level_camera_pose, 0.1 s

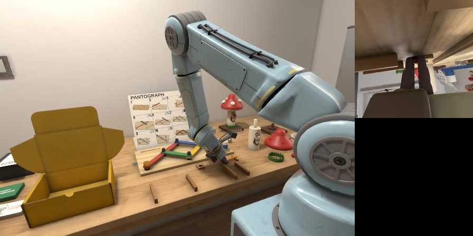R 178 386 636, 53 79 31, -50 0 87, 7. Base. Camera 403, -1 29 96, 100 5 0
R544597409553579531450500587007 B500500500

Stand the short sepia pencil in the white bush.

R544595409553579531450500587000
